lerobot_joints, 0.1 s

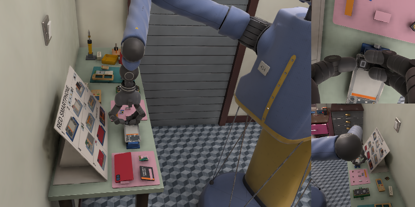R joints 110 38 -119 114 -71 6 -13, 706 -211 32, 2 -4 -100, -100 7 -2, 15, tips 0 -22 159, 15 11 159, -15 20 159. Torso joints 585. Camera 998 709 800, -35 -75 -56, -92 38 7
{"j1.pos": 110.4, "j2.pos": 37.9, "j3.pos": -118.5, "j4.pos": 113.5, "j5.pos": -71.3, "j6.pos": 6.4, "j7.pos": -12.9, "grip.pos": 10, "thumb_x.pos": 0.0, "thumb_y.pos": -21.7, "thumb_z.pos": 158.6, "index_x.pos": 15.2, "index_y.pos": 10.9, "index_z.pos": 159.5, "middle_x.pos": -15.2, "middle_y.pos": 20.2, "middle_z.pos": 159.1, "t1.pos": 584.9}

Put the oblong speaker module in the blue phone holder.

{"j1.pos": 110.4, "j2.pos": 37.9, "j3.pos": -118.5, "j4.pos": 113.4, "j5.pos": -71.5, "j6.pos": 6.8, "j7.pos": -12.9, "grip.pos": 9, "thumb_x.pos": 0.0, "thumb_y.pos": -20.8, "thumb_z.pos": 158.6, "index_x.pos": 15.2, "index_y.pos": 10.2, "index_z.pos": 159.4, "middle_x.pos": -15.2, "middle_y.pos": 20.3, "middle_z.pos": 159.5, "t1.pos": 584.9}
